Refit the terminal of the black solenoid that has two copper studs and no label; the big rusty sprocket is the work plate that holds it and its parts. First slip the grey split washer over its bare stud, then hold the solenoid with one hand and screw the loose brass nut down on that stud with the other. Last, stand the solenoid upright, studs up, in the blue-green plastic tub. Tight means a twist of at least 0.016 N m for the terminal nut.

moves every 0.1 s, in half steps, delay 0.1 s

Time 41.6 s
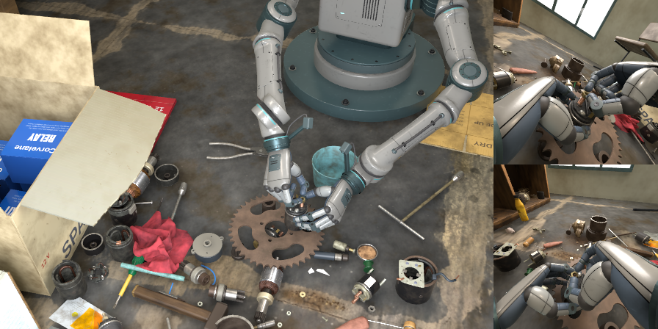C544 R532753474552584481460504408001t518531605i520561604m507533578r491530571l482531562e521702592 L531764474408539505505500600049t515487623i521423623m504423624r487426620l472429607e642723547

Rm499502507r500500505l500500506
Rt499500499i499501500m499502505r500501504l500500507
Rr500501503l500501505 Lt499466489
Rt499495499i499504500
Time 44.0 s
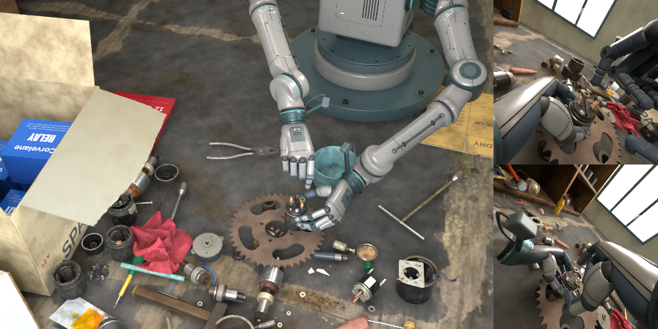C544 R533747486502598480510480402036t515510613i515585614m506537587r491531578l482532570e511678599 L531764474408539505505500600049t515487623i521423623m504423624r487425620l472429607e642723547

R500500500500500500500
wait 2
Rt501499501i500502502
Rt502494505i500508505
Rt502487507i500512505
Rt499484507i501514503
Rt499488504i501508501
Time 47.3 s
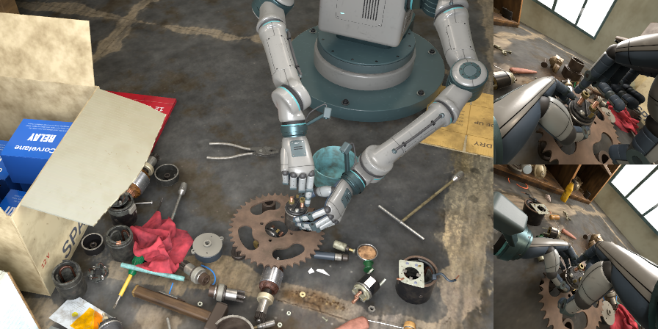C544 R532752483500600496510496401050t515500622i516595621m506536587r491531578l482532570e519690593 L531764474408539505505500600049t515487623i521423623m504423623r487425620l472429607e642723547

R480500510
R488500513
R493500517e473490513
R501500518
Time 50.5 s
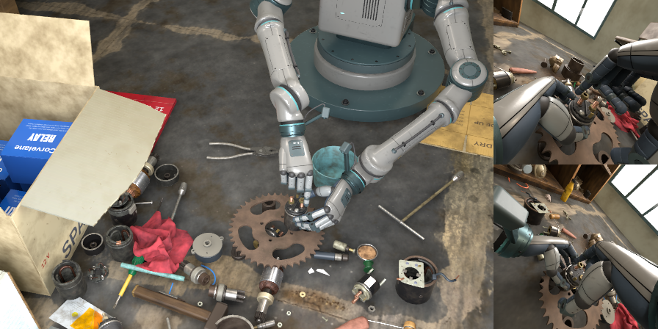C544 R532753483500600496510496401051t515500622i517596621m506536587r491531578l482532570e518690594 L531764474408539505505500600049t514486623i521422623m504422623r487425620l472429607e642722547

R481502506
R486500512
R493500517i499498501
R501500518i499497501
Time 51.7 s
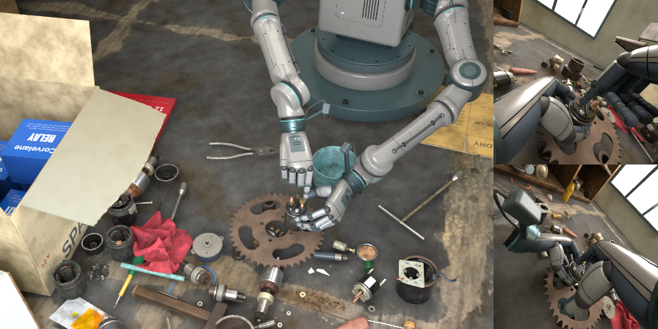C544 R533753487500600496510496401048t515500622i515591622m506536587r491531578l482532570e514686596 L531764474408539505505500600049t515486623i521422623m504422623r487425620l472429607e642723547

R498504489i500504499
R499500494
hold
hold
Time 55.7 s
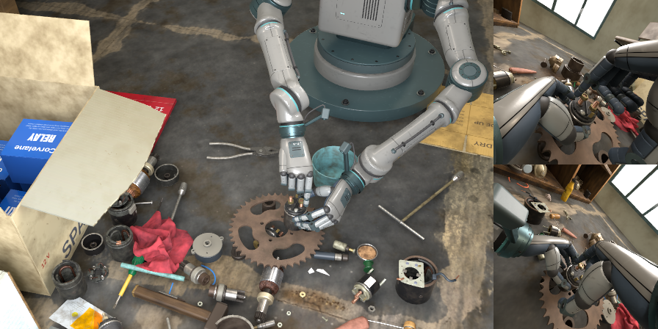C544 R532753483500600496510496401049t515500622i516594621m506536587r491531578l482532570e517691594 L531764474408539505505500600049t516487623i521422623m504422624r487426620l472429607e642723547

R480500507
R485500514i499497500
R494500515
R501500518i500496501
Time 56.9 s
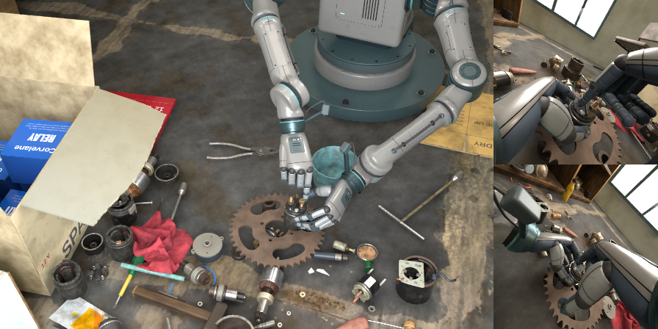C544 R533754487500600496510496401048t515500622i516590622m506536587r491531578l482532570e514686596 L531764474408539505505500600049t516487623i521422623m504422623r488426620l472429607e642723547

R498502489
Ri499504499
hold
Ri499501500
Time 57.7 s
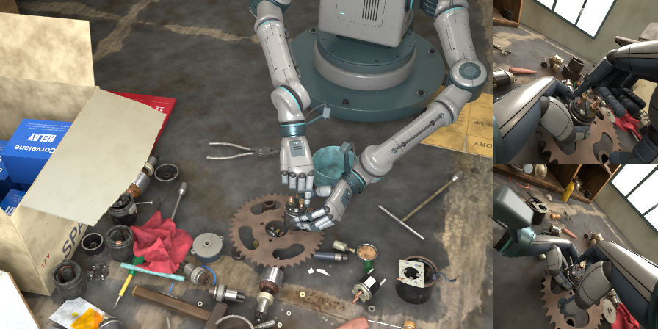C544 R532753484500600496510496401051t515500622i515596621m506536587r491531578l482532570e517690594 L531764474408539505505500600049t515486623i521422623m504422623r488425620l472429607e642723547

R481502499i500497501
R482502507
R486500512
R493498517i500496501
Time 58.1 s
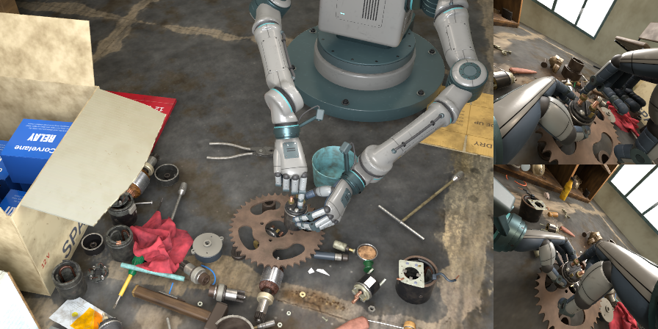C544 R529754484500600496510496401051t515500622i515596621m506536587r491531578l482532570e516691594 L531764474408539505505500600049t515487623i521422623m504422623r488425620l472429607e642723547

R500500520
R509500519
R515500513i501499500e488488509
R520498507i501500500
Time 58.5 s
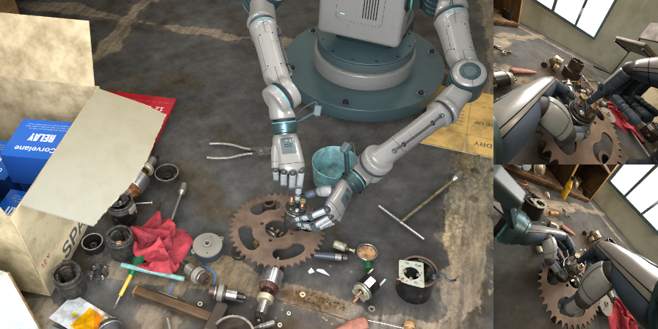C544 R528754488500600496510496401049t515500622i514593621m506536587r491531578l482532570e512687597 L531764474408539505505500600049t515487623i521422623m504422623r488425620l472429607e642723547

R522500501i501501500
R519500494i501503500
R514500488
R506500482i500504499
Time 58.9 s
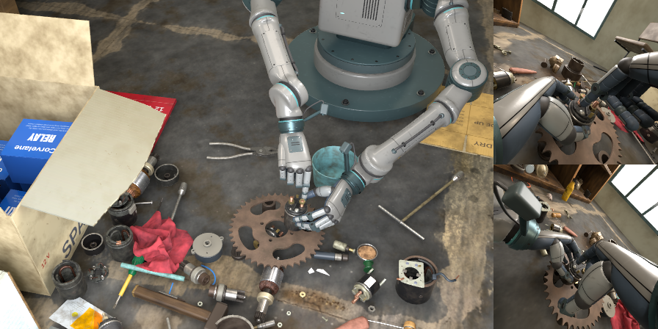C544 R532754488500600496510496401048t515500622i515591622m506536587r491531578l482532570e513686596 L531764474408539505505500600049t515486623i521422623m504422623r488425620l472429607e642723547

R500502480i500504499
R491502481
R485502487i499502499
R480502493
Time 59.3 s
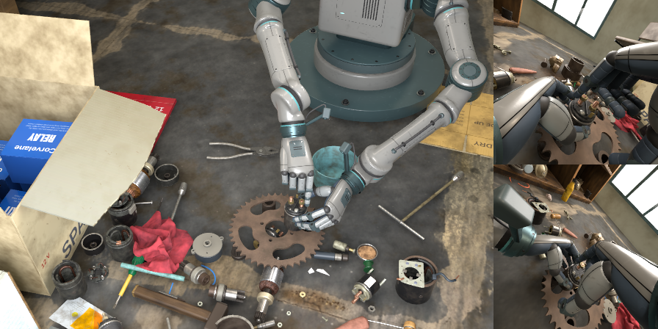C544 R533754484500600496510496401050t515500622i516595621m506536587r491531578l482532570e517690594 L531764474408539505505500600049t515486623i521422623m504422623r488425620l472429607e642723547

R480502500
R481500506
R486500512i499497501
R493500517
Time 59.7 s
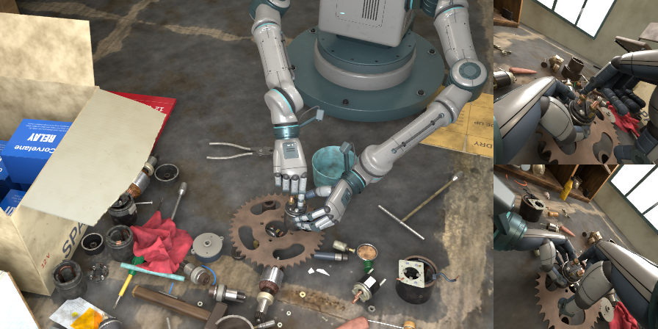C544 R528754484500600496510496401051t515500622i515597620m506536587r491531578l482532570e516692594 L531764474408539505505500600049t515486623i521422623m504422623r488425620l472429607e642723547

R501500518i500497501
R510498517
R515500513i501498501
R518500509
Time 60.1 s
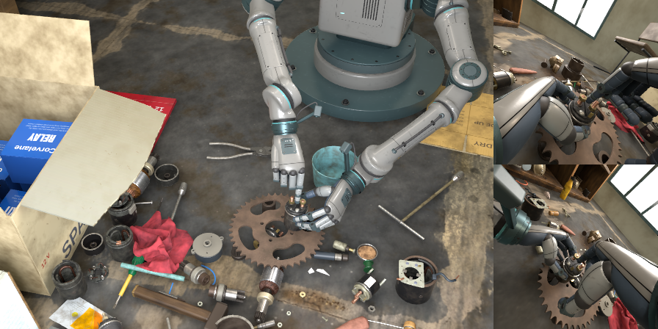C544 R528754488500600496510496401050t515500622i514594621m506536587r491531578l482532570e512687597 L531764474408539505505500600049t515486623i521422623m504422623r488425620l472429607e642723547

R523500502i502500500
R522500494
R514500488
R506502482i500504499
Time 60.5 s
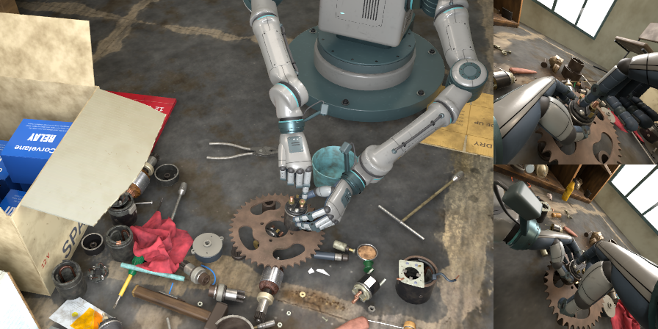C544 R532754488500600496510496401048t515500622i516591622m506536587r491531578l482532570e513685596 L531764474408539505505500600049t515486623i521422623m504422623r488425620l472429607e642723547

R500502480i500504499
R491502481
R485500487i499502499
R480502493
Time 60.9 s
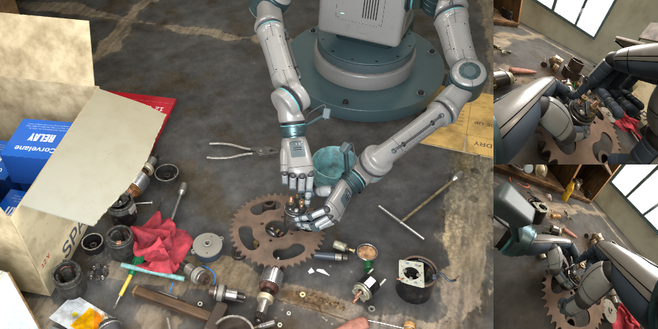C544 R533754484500600496510496401050t515500622i516595621m506536587r491531578l482532570e517690594 L531764474408539505505500600049t515486623i522422623m504422623r488425620l472429607e642723547

R478502499
R482502507i499499500
R486500512i499498501
R493498517i500497501
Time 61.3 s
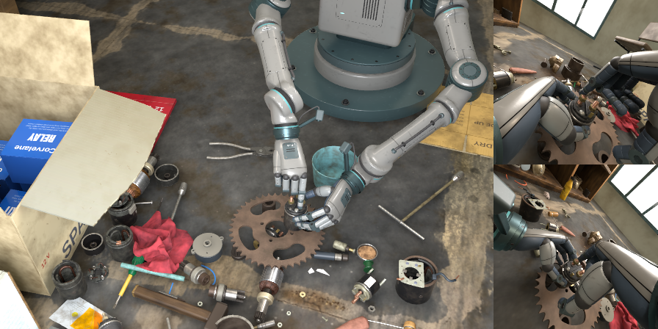C544 R529754484500600496510496401051t515500622i515597620m506536587r491531578l482532570e516691594 L531764474408539505505500600049t515486623i522422623m504422623r488425620l472429607e642723547

R501500518i500497501
R510498517i501497501e482486511
R514500515e486490509
R518500509e498490503
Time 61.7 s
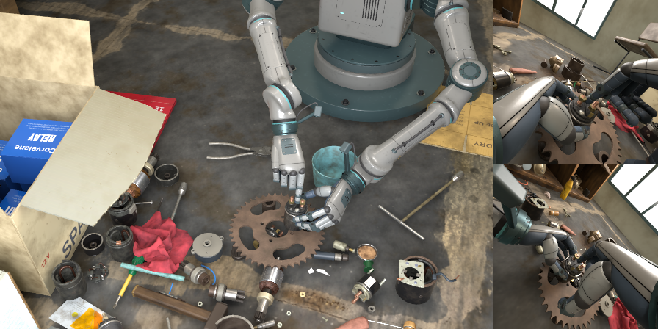C544 R528754488500600496510496401050t515500622i514594621m506536587r491531578l482532570e512687597 L531764474408539505505500600049t515486623i522422623m504422623r488425620l472429607e642723547

R522500501e507496498
R518502493e515502493
R514502488i500502500
R509500482i500504499
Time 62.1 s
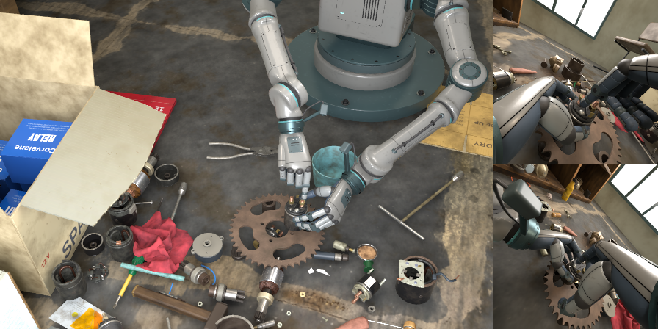C544 R532754488500600496510496401048t515500622i515591622m506536587r491531578l482532570e513686596 L531764474408539505505500600049t515486623i522422623m504422623r488425620l472429607e642723547

R501500481i500504499
R497502488
Ri500503499
hold
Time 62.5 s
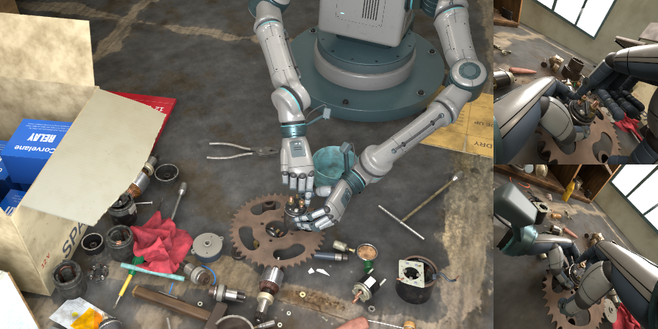C544 R533754485500600496510496401050t515500622i516595621m506536587r491531578l482532570e516690594 L531764474408539505505500600049t515486623i522422623m504422623r488425620l472429607e642723547

hold
R492498494i499500500
R485498489
R480502493i499499500
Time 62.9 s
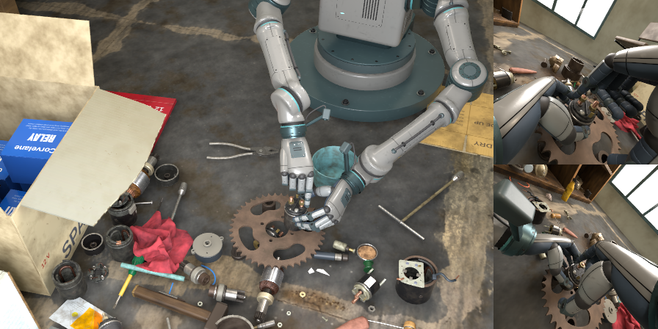C544 R532754484500600496510496401051t515500622i516596621m506536587r491531578l482532570e517690594 L531764474408539505505500600049t515486623i522422623m504422623r488425620l472429607e642723547

R480502500
R482500507i499497501
R486500512
R494500515
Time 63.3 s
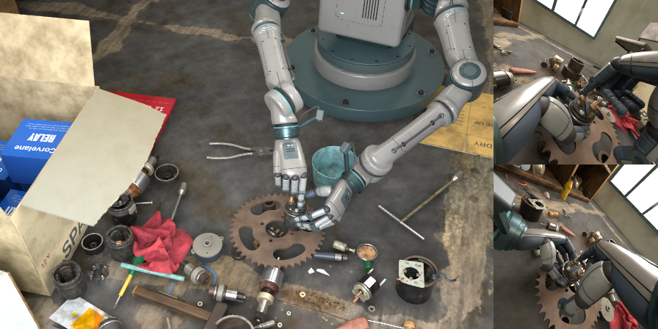C544 R528754484500600496510496401051t515500622i515597620m506536587r491531578l482532570e516691594 L531764474408539505505500600049t515486623i522422623m504422623r488425620l472429607e642723547

R501500518i500497501 Li499523496r500505500
R510500517i501498501
R514500515
R518500509 Lr501507499
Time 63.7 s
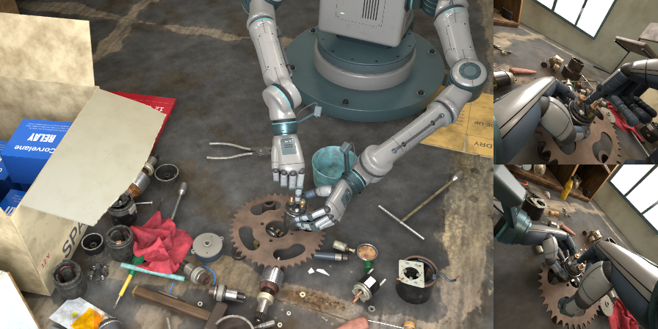C544 R528754488500600496510496401049t515500622i514593621m506536587r491531578l482532570e512687597 L531764474408539505505500600049t515486623i521422623m504422623r488425620l472429607e642723547

R522500501
R520500493i501502500
R512500487
R506500482i501504499
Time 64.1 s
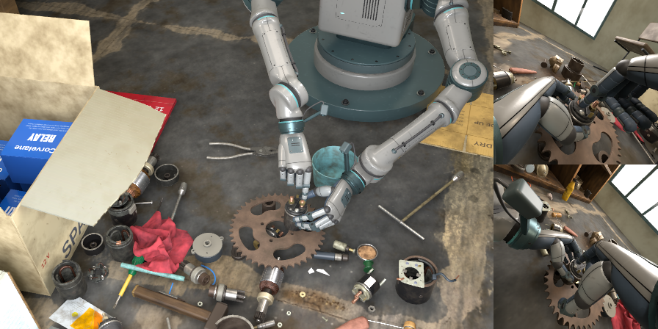C544 R532754488500600496510496401048t515500622i515591622m506536587r491531578l482532570e513686596 L531764474408539505505500600049t515486623i521422623m504422623r488425620l472429607e642723547

R499502482i500504499
R492502484
R487502488i499503499
R482500491
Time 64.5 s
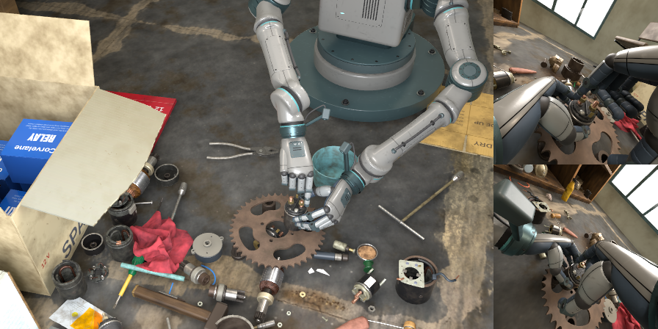C544 R532754484500600496510496401050t515500622i516595621m506536587r491531578l482532570e517690594 L531764474408539505505500600049t515486623i521422623m504422623r488425620l472429607e642723547

R478500499
R482500507i499498500
R486500512i499497500
R494500515
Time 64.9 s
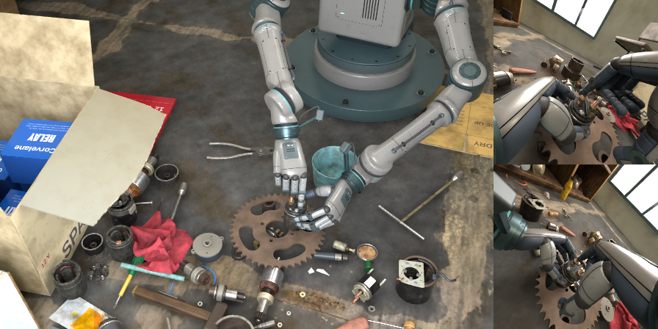C544 R528754484500600496510496401051t515500622i515598620m506536587r491531578l482532570e516691594 L531764474408539505505500600049t515486623i521422623m504422623r488425620l472429607e642723547

R501500518i500495501
R507498518e479488512
R514500515i500496501e486490509
R518500509i500497501e499490502
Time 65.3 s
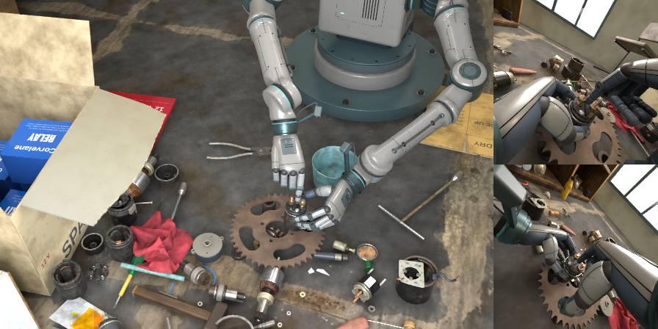C544 R528754488500600496510496401049t515500622i515593621m506536587r491531578l482532570e511688597 L531764474408539505505500600049t515486623i521422623m504422623r488425620l472429607e642723547

R520500500i501497501e508494499
R518502493i501502500e515502493
R514502488i500504499
R506500485i500505499
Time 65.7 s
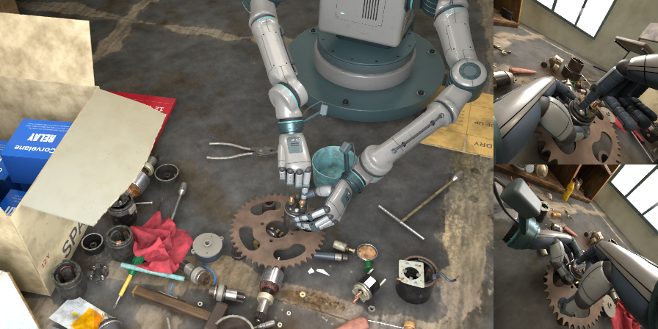C544 R532754488500600496510496401047t515500622i515590622m506536587r491531578l482532570e513687596 L531764474408539505505500600049t515486623i521422623m504422623r488425620l472429607e642723547

R499500482
R491500481
R486502485i499503499
R480502493
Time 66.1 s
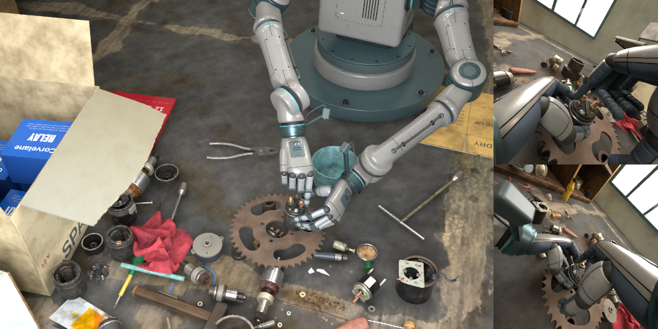C544 R532754484500600496510496401050t515500622i516595621m506536587r491531578l482532570e517691594 L531764474408539505505500600049t515486623i521422623m504422623r488425620l472429607e642723547

R480502500
R482500507i499498501
R486498512i500496501
R494498515
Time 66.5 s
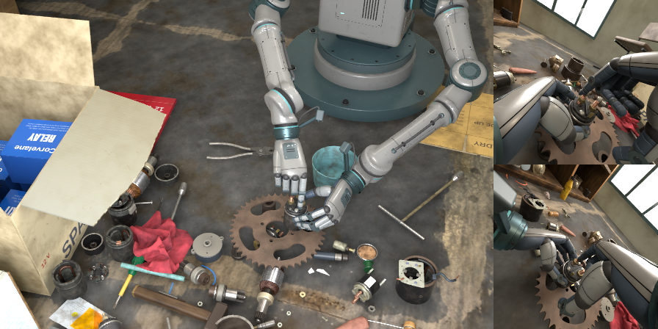C544 R529754484500600496510496401051t515500622i515598620m506536587r491531578l482532570e516692594 L531764474408539505505500600049t515486623i521422623m504422623r488425620l472429607e642723547

R501500518
R508500516
R512500514
R520500507i501500500
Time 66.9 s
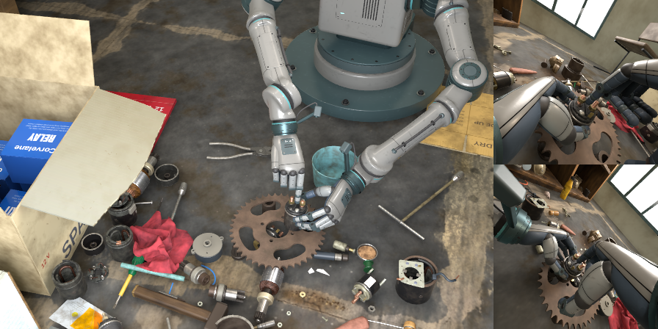C544 R528754488500600496510496401050t515500622i515594621m506536587r491531578l482532570e512688597 L531764474408539505505500600049t515486623i521422623m504422623r488425620l472429607e642723547

R522500501i501500500
R519500494i501499500
R514500488i501499500
R507500483i501499500
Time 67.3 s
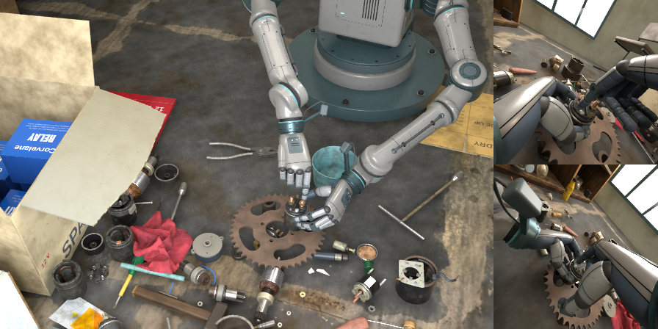C544 R532754488500600496510496401048t515500622i515591621m506536587r491531578l482532570e513686596 L531764474408539505505500600049t515486623i521422623m504422623r488425620l472429607e642723547

R500502483
R497502488i500501500
hold
Ri499501500
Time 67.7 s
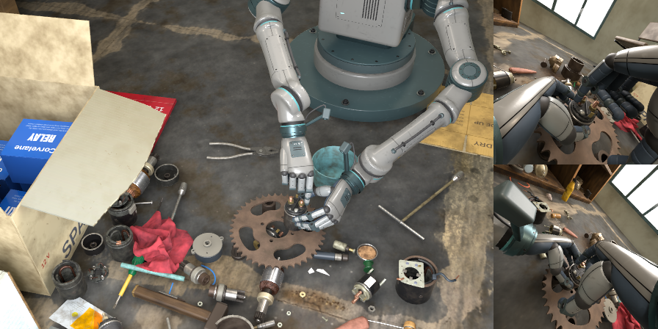C544 R533754485500600496510496401047t515500622i517589622m506536587r491531578l482532570e516689594 L531764474408539505505500600049t515486623i521422623m504422623r488425620l472429607e642723547

Ri499499500
Ri499498500
Ri499497500
hold
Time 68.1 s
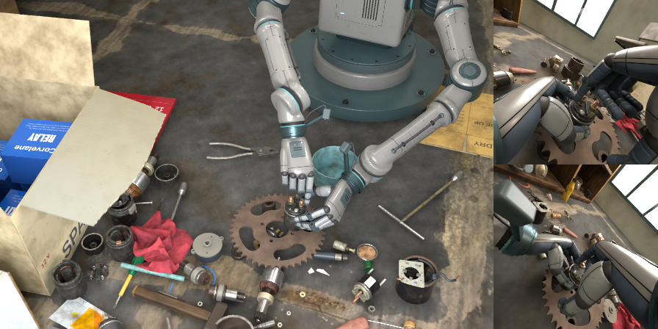C544 R533754485500600496510496401047t515500622i516589622m506536587r491531578l482532570e516690594 L531764474408539505505500600049t515486623i521422623m504422623r488425620l472429607e642723547

Ri499497500
Ri499497501
Ri499496501
hold
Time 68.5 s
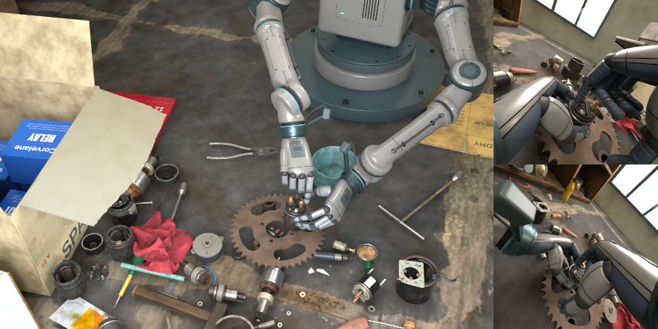C544 R533754485500600496510496401046t515500622i516587622m506536587r491531578l482532570e516690594 L531764474408539505505500600049t515486623i521422623m504422623r488425620l472429607e642723547

R500500500
Ri499499500
Ri498500499
Ri498501499
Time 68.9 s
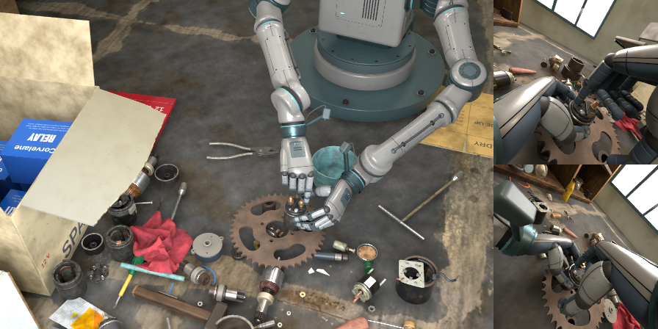C544 R533754485500600496510496401045t515500622i516585623m506536587r491531578l482532570e516689594 L531764474408539505505500600049t515486623i521422623m504422623r488425620l472429607e642723547

Ri499502499
hold
hold
Ri499501500
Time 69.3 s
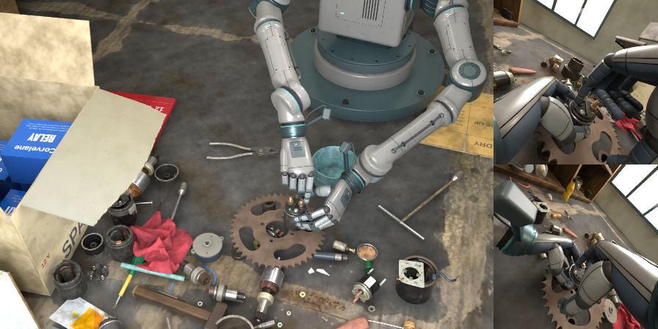C544 R533754485500600496510496401045t515500622i515586622m506536587r491531578l482532570e516689594 L531764474408539505505500600049t515486623i521422623m504422623r488425620l472429607e642723547

Ri499500500
hold
Ri500499500
hold
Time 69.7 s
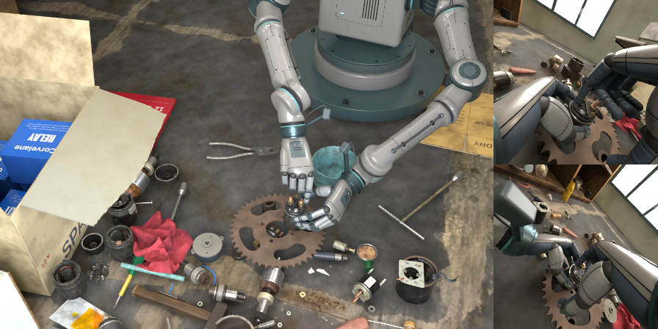C544 R533754485500600496510496401045t515500622i515586622m506536587r491531578l482532570e516689594 L531764474408539505505500600049t515486623i521422623m504422623r488425620l472429607e642723547

hold
Ri499499500
Ri499498500
hold
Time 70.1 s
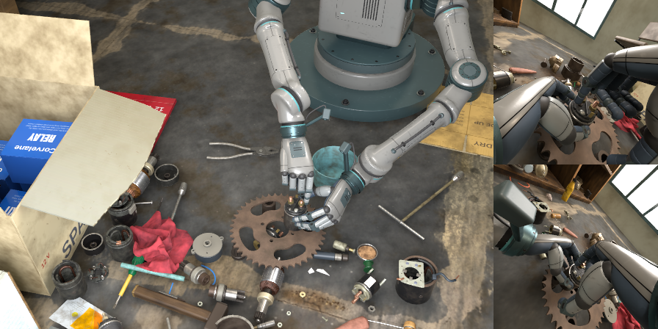C544 R533754485500600496510496401045t515500622i516585622m506536587r491531578l482532570e517689594 L531764474408539505505500600049t515486623i521422623m504422623r488425620l472429607e642723547

hold
hold
Ri500498501
hold
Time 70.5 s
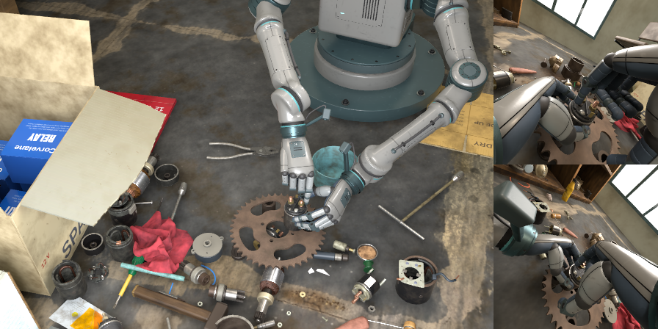C544 R533754485500600496510496401045t515500622i516584622m506536587r491531578l482532570e517689594 L531764474408539505505500600049t515486623i521422623m504422623r488425620l472429607e642723547

Ri500498500
hold
Ri499499500
hold
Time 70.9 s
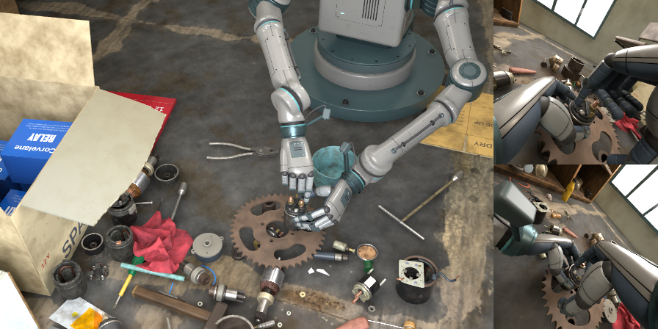C544 R533754485500600496510496401044t515500622i516583623m506536587r491531578l482532570e516689594 L531764474408539505505500600049t515486623i521422623m504422623r488425620l472429607e642723547

Ri499500500
Ri499501500
Ri499503499
Ri499504499
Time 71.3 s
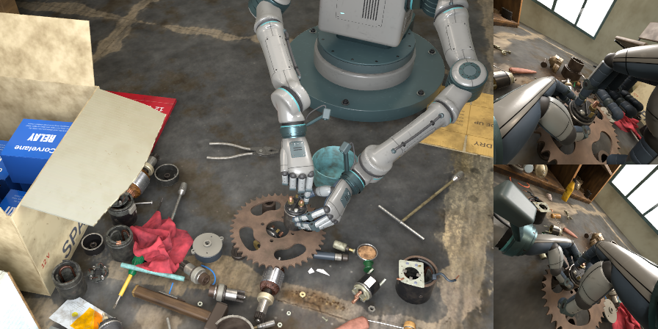C544 R533754485500600496510496401044t515500622i516583623m506536587r491531578l482532570e516689594 L531764474408539505505500600049t515486623i521422623m504422623r488425620l472429607e642723547

Ri499505499
hold
hold
hold
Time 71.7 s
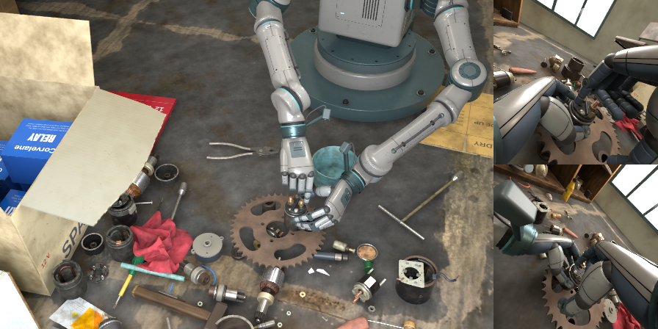C544 R533755485500600496510496401045t515500622i516586622m506536587r491531578l482532570e516689594 L531764474408539505505500600049t515486623i521422623m504422623r488425620l472429607e642723547

hold
hold
hold
hold
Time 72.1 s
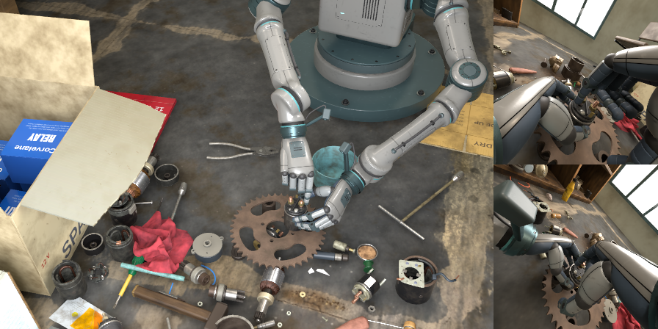C544 R533755485500600496510496401045t515500622i516586622m506536587r491531578l482532570e516689594 L531764474408539505505500600049t515486623i521422623m504422623r488425620l472429607e642723547

hold
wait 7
Ri499503500
hold
hold
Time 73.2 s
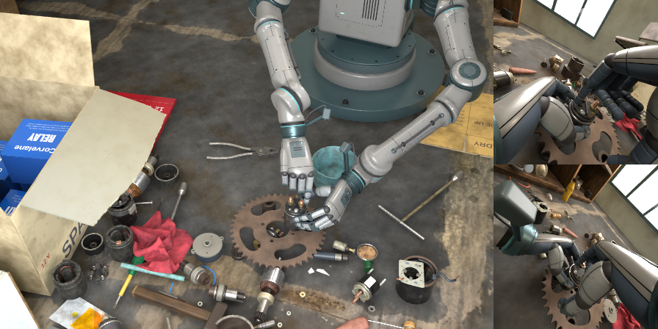C544 R533754485500600496510496401046t515500622i516587622m506536587r491531578l482532570e516689594 L531764474408539505505500600049t515486623i521422623m504422623r488425620l472429607e642723547

Ri499505499
Ri499506498
Ri499506498
Ri499505498
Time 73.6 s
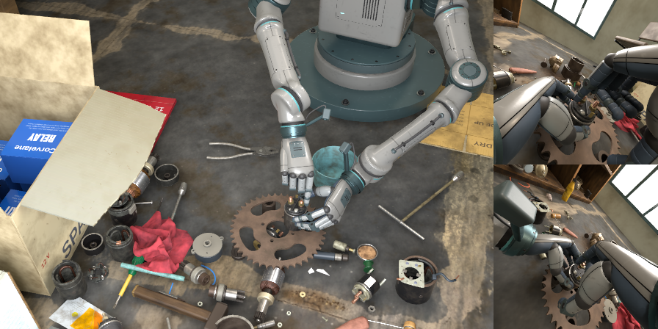C544 R533754485500600496510496401048t515500622i515591622m506536587r491531578l482532570e516689594 L531764474408539505505500600049t515486623i521422623m504422623r488425620l472429607e642723547

R502500501i499504499
R509502502i499502499
R512504504i499498501
Ri500499500
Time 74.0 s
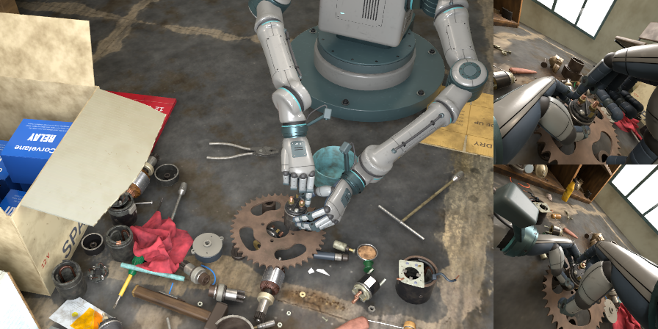C544 R534755485500600496510496401050t515500622i514595621m506536587r491531578l482532570e517689594 L531764474408539505505500600049t515486623i521422623m504422623r488425620l472429607e642723547

R500504503i501500500
R493502502
R488502499
R486500492
